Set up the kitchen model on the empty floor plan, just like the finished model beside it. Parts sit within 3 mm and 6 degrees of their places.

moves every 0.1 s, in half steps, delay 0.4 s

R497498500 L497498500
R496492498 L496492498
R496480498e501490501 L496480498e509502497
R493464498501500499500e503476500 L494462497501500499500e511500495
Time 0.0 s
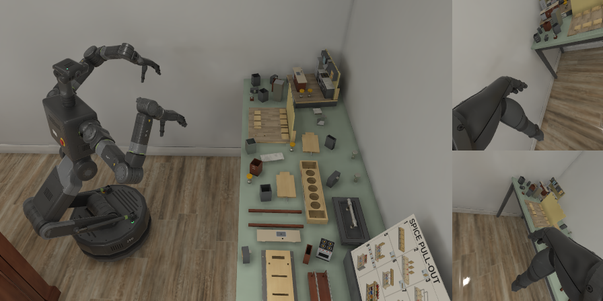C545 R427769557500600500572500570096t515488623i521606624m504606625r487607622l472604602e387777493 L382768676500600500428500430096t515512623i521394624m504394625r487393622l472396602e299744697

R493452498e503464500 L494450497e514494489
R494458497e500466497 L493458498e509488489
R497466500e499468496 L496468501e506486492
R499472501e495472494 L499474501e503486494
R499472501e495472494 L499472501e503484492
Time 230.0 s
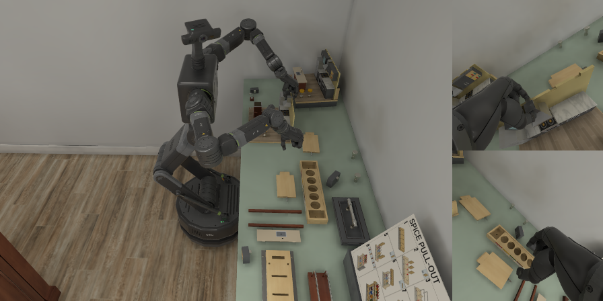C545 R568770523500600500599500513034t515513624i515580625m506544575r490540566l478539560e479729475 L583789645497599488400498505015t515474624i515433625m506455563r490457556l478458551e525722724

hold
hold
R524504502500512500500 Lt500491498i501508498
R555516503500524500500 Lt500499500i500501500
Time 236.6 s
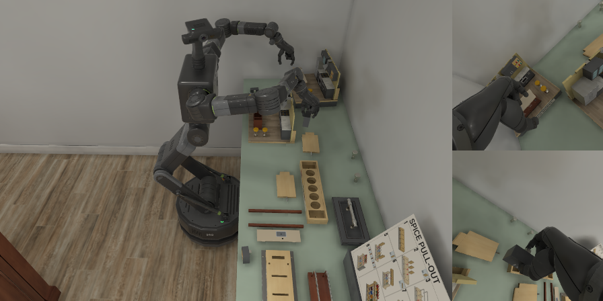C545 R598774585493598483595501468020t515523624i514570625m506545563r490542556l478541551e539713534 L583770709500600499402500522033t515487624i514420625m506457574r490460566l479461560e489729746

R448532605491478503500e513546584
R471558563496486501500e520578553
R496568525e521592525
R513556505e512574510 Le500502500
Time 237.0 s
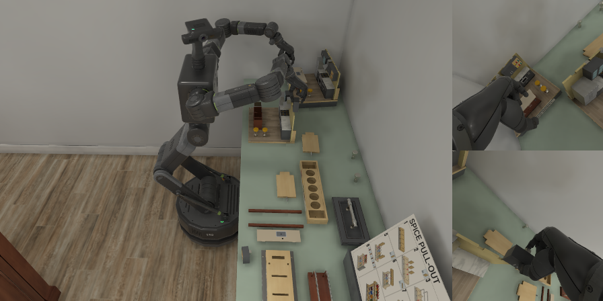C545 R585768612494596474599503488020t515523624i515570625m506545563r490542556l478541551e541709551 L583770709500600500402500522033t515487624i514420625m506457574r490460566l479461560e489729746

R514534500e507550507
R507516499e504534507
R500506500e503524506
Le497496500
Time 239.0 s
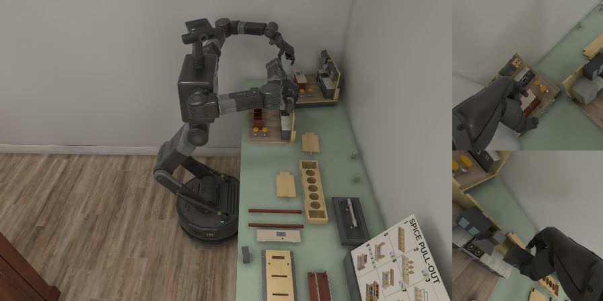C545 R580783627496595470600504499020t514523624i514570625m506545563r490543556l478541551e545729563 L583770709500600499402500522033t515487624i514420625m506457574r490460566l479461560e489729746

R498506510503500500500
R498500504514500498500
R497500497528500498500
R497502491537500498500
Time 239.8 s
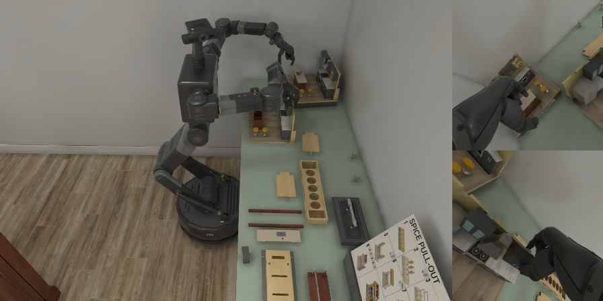C545 R582789629496597477600503499020t514522624i514570625m506545563r490543556l478541551e545734561 L583770709500600499402500522033t515487624i514420625m506457574r490460566l479461560e489729746

R499500496506500500500
R499498499
hold
hold
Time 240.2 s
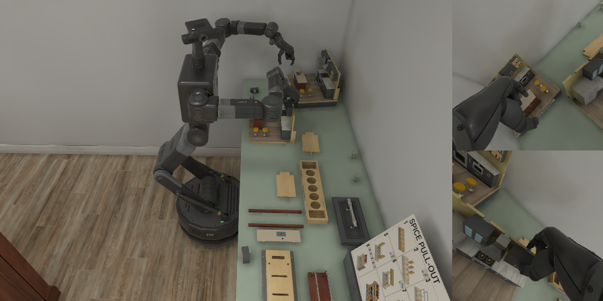C545 R582790629497600498600503500020t514522624i514570625m506545563r490543556l478541551e545739550 L583770709500600499402500522033t515487624i514420625m506457574r490460566l479461560e489729746

hold
hold
hold
R500500497
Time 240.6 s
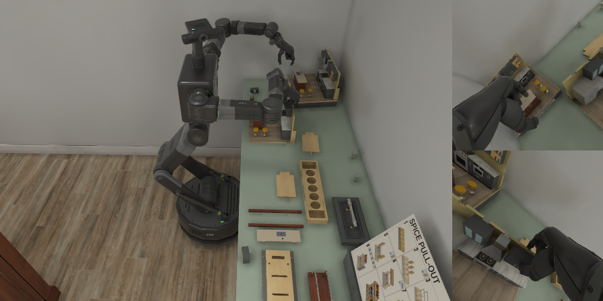C545 R582791628497600500600503500020t515522624i514570625m506545563r490543556l478541551e545739549 L583770709500600499402500522033t515487624i514420625m506457574r490460566l479461560e489729746

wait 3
R497498497t500509498i502491498
Rt499500500i500499500
R499496499t500499500i500501500
Rt500499500i500501500
R497494497t500498500i500502500
R497490497t500498500i500503500
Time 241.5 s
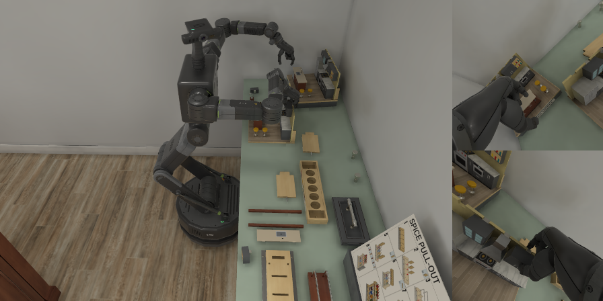C545 R582791628497600500600503500020t515522624i514569625m506545563r490543556l478541551e545739549 L583770709500600499402500522033t515487624i514420625m506457574r490460566l479461560e489729746

R497474497t500495500i500506500m500499504r500499504l500500502e500480500
R497460494t500498500i500503500m500498507r500499503l500499503
R498450472500498500500t500495500i500505500m500498507r500498506l501498506
R496452443m500500506r500499504l500499504
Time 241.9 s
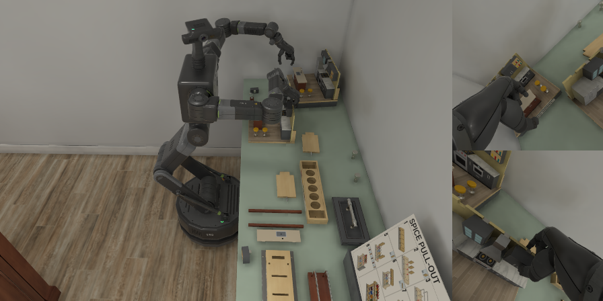C545 R582790628497600500600503500024t515520624i514572625m506545563r490543556l478541551e545739549 L583770709500600499402500522033t515487624i514420625m506457574r490460566l479461560e489729746

R495460416500496500500m500500505l500500503
R494468404r500500502l500500502
R494480409500496500500t501500500r500500502e477490414
R494492423500496500500i501501500r500500502l501500502e477492429
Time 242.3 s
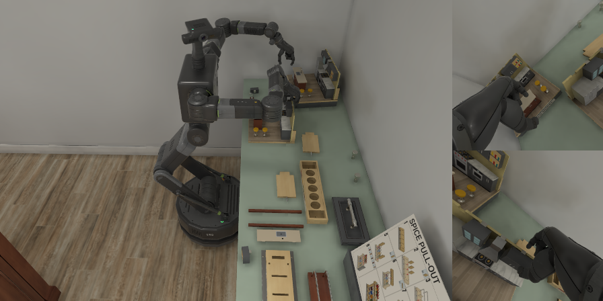C545 R582784627497600500600503500029t514516624i514577625m506543569r490541560l478540554e545735547 L583770709500600499402500522033t515487624i514420625m506457574r490460566l479461560e489729746

R496500443r500500502
R497502462500498500500l501500501
R496502479
Rr500499501
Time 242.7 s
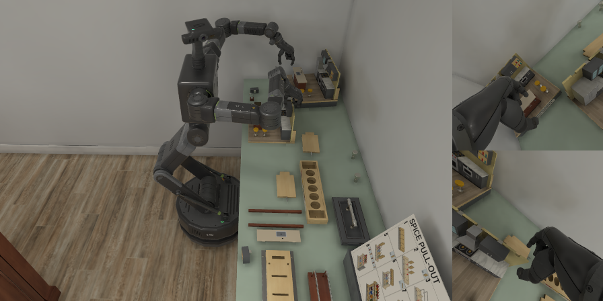C545 R581778612497600500600503502033t514513624i514579625m506543574r490541563l478540558e541733530 L583770708500600499402500522033t515487624i514420625m506457574r490460566l479461560e489729746

hold
R499498499
hold
B500500496
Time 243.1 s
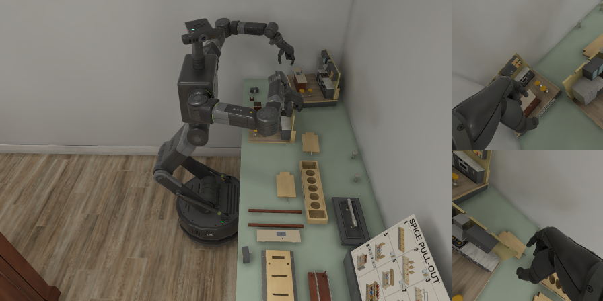C545 R581778601497600500600503504034t515513624i515580625m506543574r490541565l479540559e538733522 L583770709500600499402500522033t515487624i514420625m506457574r490460566l479461560e488729746

B500500484
B500500466
B501499449
B501499438
B501499432
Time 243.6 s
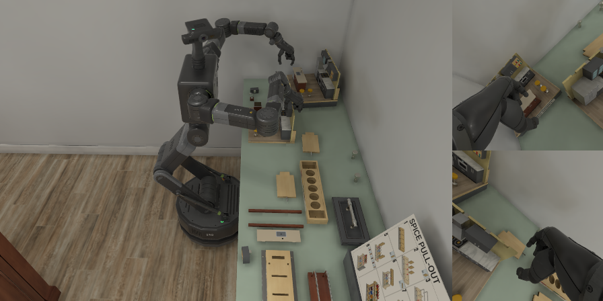C545 R581778601497600500600503504034t515513624i515580625m506543574r490540566l479540559e538733522 L583770709500600499402500522033t515487624i514420625m506457574r490460566l479461560e489729746

B501499434
B501499439
B500499450
B500500466
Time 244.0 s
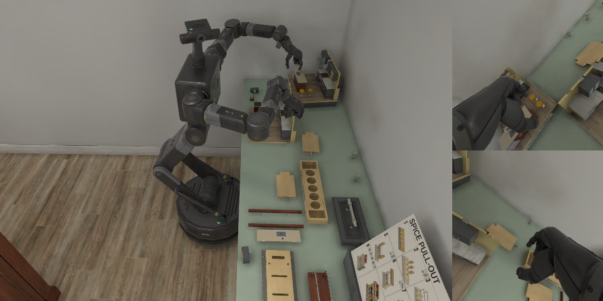C545 R578778585497600500600503491034t515513624i515580625m506543574r490540566l479540559e526733512 L595770691500600499406500535033t515487624i514420625m506457574r490460566l479461560e507729741

B500500484
hold
hold
hold
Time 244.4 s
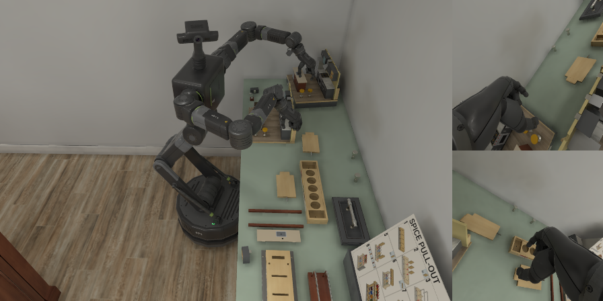C545 R572778564497600501596503473034t515513624i515580625m506543574r490540566l479540559e508733502 L608770666500600500414500551033t515487624i514420625m506457574r490460566l479461560e529729731

hold
hold
hold
hold
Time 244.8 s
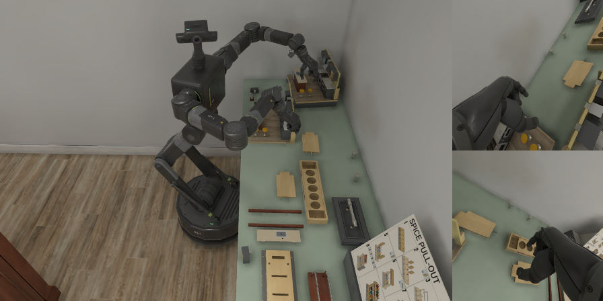C545 R571778562497600501596503471034t515513624i515580625m506543574r490540566l479540559e505733501 L609770662500600500415500553033t515487624i514420625m506457574r490460566l479461560e532729729

R488498476
R476498446500498500500
R461498410500496500500
R452500388501494499500
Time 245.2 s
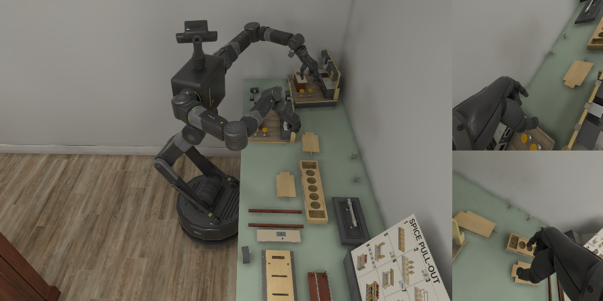C545 R571778561497600501596503471034t515513624i515580625m506543574r490540566l479540559e505733501 L609770662500600500415500553033t515487624i514420625m506457574r490460566l479461560e532729729

R447504374501494499500e389508426
R446510373499492499500e379506433
R447518374e381508447
R447524377500494500500
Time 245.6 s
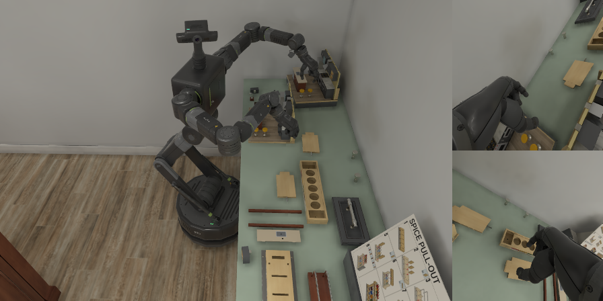C545 R566778550497600501596503472034t515513624i515580625m506543574r490540566l479540559e497734494 L609770662500600500415500553033t515487624i514420625m506457574r490460566l479461560e532729729

R447532377500494500500
R448532375500494500500
R447534374500494500500
R450532377499494499500
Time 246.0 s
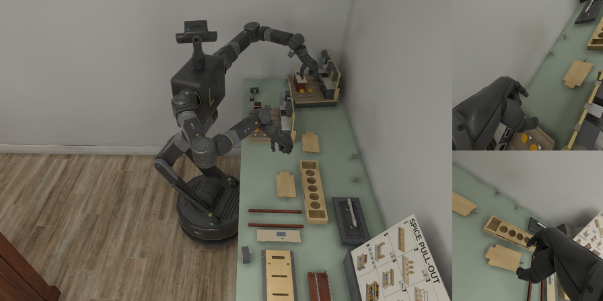C545 R556781525498600500597502477034t515513624i515580625m506543574r490540566l479540559e474736481 L609770662500600500415500553033t515487624i514420625m506457574r490460566l479461560e532729729

R450532377499494499500
R450532377499494499500
R448532375500494500500
R450532377500494500500
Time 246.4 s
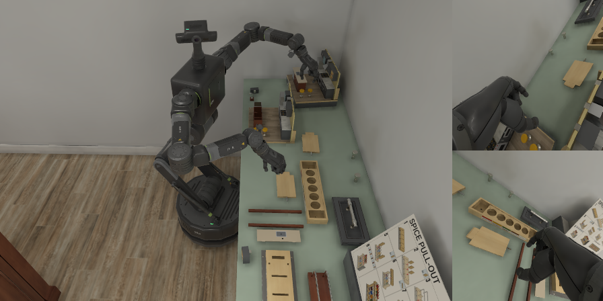C545 R546788500498600501598502481034t515513624i515580625m506543574r490540566l479540559e451739476 L609770662500600500415500553033t515487624i514420625m506457574r490460566l479461560e532729729

R450534377499494499500
R451536378499492499500
R450542377499492499500
R452546380
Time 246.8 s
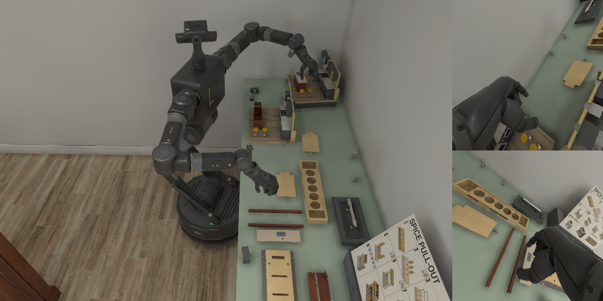C545 R536795475499600501599501485034t515513624i515580625m506543574r490540566l479540559e436740476 L609770662500600500415500553033t515487624i514420625m506457574r490460566l479461560e532729729

R455552386499494499500e518510496
R456556390e531512495
R462550404499494499500
R466544417
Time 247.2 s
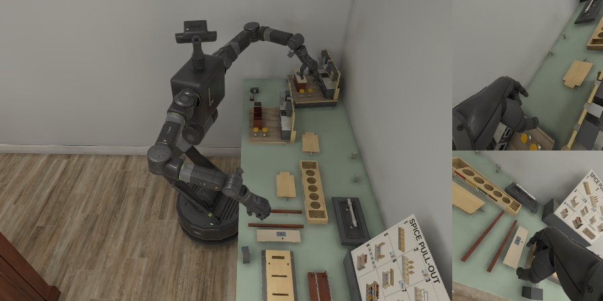C545 R526802451500600501599500490034t515513624i515580625m506543574r490540566l479540559e430740477 L609770662500600500415500553033t515487624i514420625m506457574r490460566l479461560e532729729

R475532441497496500500
R483522458
R491508479499498501500
R495504491
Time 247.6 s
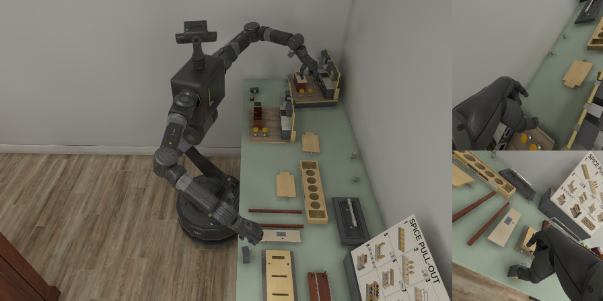C545 R518813430500600501600500493034t515513624i515580625m506543574r490540566l479540559e436743476 L609770662500600500415500553033t515487624i514420625m506457574r490460566l479461560e532729729

R499498499
hold
hold
hold
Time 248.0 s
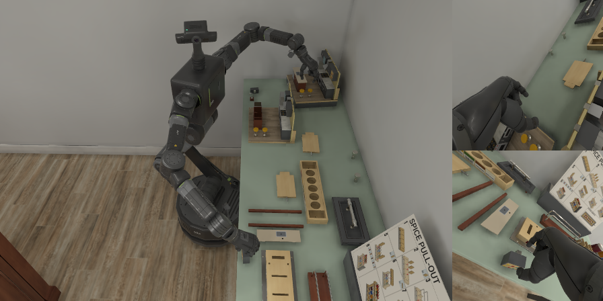C545 R515817423500600500600500494034t515513624i515580625m506543574r490540566l479540559e442747476 L609770662500600500415500553033t515487624i514420625m506457574r490460566l479461560e532729729

hold
R503498503
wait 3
R500502506500488500500
R498508510500478500500
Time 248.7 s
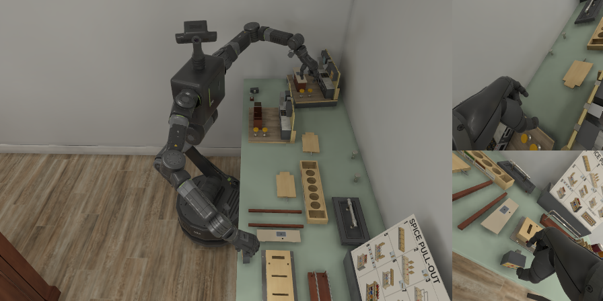C545 R515817422500600500600500495034t515513624i515580625m506543574r490540566l479540559e442747476 L609770662500600500415500553033t515487624i514420625m506457574r490460566l479461560e532729729

R498518513500476500500
R498526510500480500500t500503500i500497500
R498530507500486500500t500508500i500492500
R500528503t500505500i500494500
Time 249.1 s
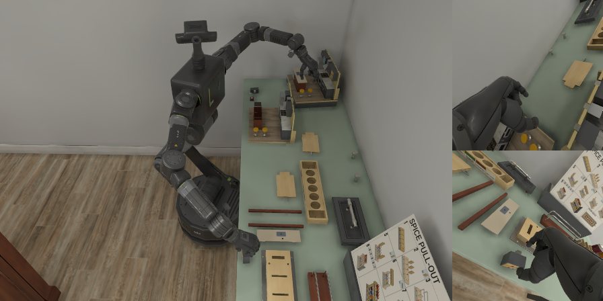C545 R515818423500600500600500497034t515513624i515580625m506543574r490540566l479540559e443748476 L609770662500600500415500553033t515487624i514420625m506457574r490460566l479461560e532729729

R500518500t500505500i500495500r500500499
Rt499500500i500498500r500501500
Rt500503500i500495500
Rt500504500
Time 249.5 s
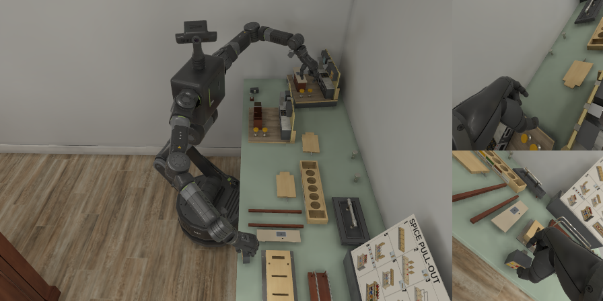C545 R515822425500600500599500511029t515516624i515577625m506543574r490540566l479540559e447751477 L609770662500600500415500553033t515487624i514420625m506457574r490460566l479461560e532729729

hold
Rt500504499i500495499
Rt500510498i501488497m500500497r500500497l500500498
Rt501517496i502482495
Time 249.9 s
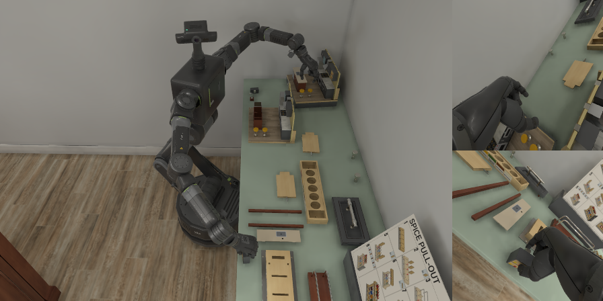C545 R515825424500600500599500512023t515520624i515572625m506543574r490540566l479540559e448753477 L609770662500600500415500553033t515487624i514420625m506457574r490460566l479461560e532729729

Rm500500497r500500497l501500497
R499486501t501518496m500500497r500500497
R499468501m500500497r500500497l501500498
R499448501m500500497r500500497l500500498
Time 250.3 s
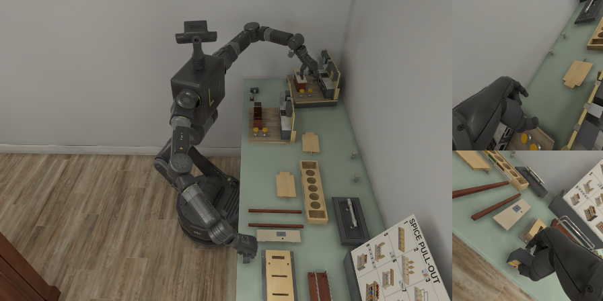C545 R515825424500600500599500512020t515521624i515570625m506543573r490541565l479540559e448753477 L609770662500600500415500553033t515487624i514420625m506457574r490460566l479461560e532729729

R500438503
R500438503t502517496m500500497r500501497l500500498
R501450501
R500468500m500500497r500501498l500501498
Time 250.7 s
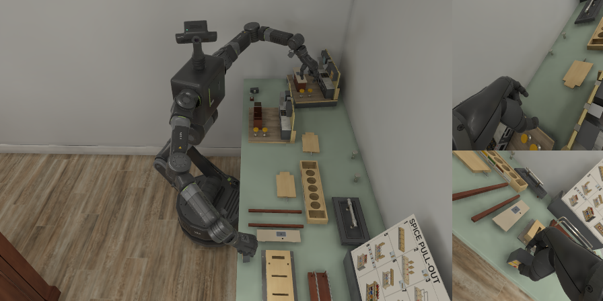C545 R515821424500600500599500512019t515522624i515569625m507543568r490540561l479540555e447751477 L609770662500600500415500553033t515487624i514420625m506457574r490460566l479461560e532729729

R499486501501500499500
Rm500501498r499501498
hold
R501498501m500501499r500501499l500501499
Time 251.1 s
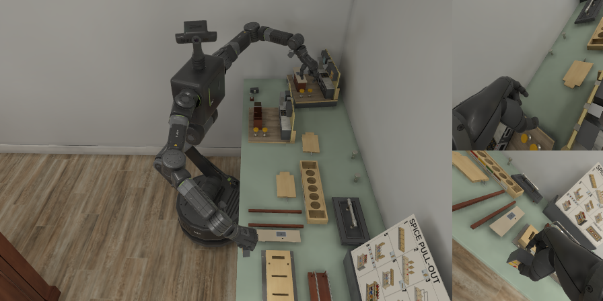C545 R515811424500600500599500512019t515522624i515569625m507543565r490541558l479540553e443747476 L609770662500600500415500553033t515487624i514420625m506457574r490460566l479461560e532729729

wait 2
B498500504
B493499517
B487498534
B480496551
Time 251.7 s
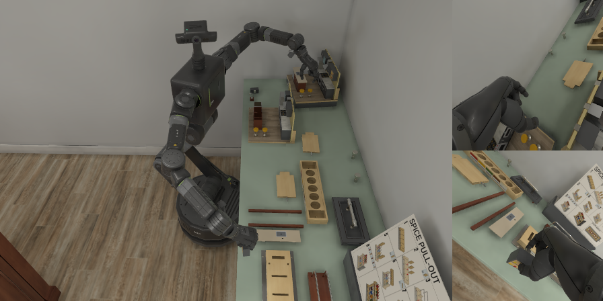C545 R515810425500600500599499512020t515522624i515569625m507545563r490542556l478541551e443746476 L609770662500600500415500553033t515487624i514420625m506457574r490460566l479461560e532729729

B476495561
B473494568
B473495568
B475495563
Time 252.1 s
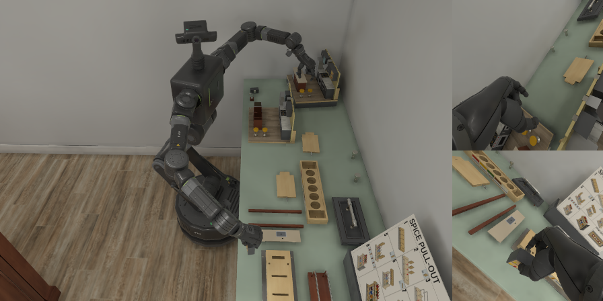C545 R522810428500600501599500516020t515522624i515569625m507545563r490542556l478542551e447746476 L604770669499600500413499549033t515487624i514420625m506457574r490460566l479461560e524729733

B481496550
B487497534
B494499518
hold
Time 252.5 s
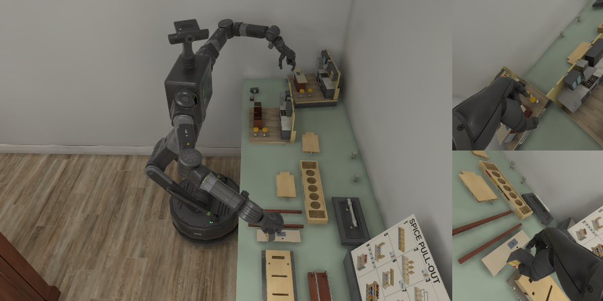C545 R543810444501600501594499535020t515522624i515569625m507545563r490542556l478542551e461746477 L579770697500600500405500532033t515487624i514420625m506457574r490460566l479461560e489729744

hold
hold
R499496501
hold
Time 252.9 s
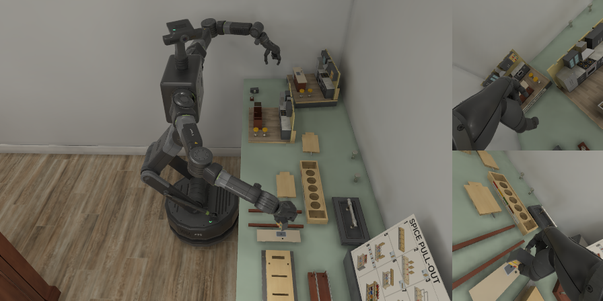C545 R555810455500600501589499545020t515522624i515569625m507545562r490542556l478542551e470746479 L562769710500600500402500521033t515487624i514420625m506457574r490460566l479461560e468729747

hold
hold
hold
R504488524499502499500
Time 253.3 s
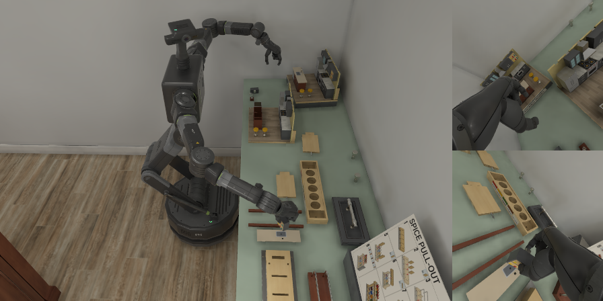C545 R556810455500600501590500545020t515522624i515569625m507545562r490542556l478542551e470746479 L564770710500600500402500521033t515487624i514420625m506457574r490460566l479461560e469729747

R506474553497504500500
R509458585496508498500
R513450606494510497500
R515446623494510497500
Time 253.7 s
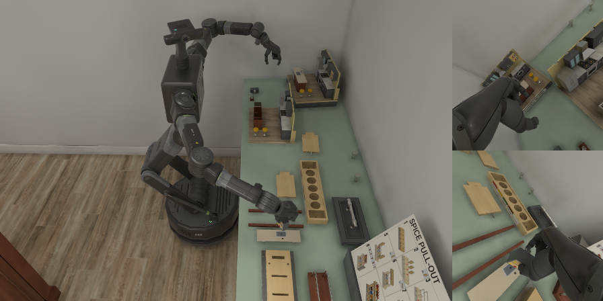C545 R555810455500600501590499545020t515522624i515569625m507545562r490542556l478542551e470746479 L563770710500600500402500521033t515487624i514420625m506457574r490460566l479461560e469729747

R516446631493512498500
R518452632493512498500
R519458631494512497500
R519464634496512498500
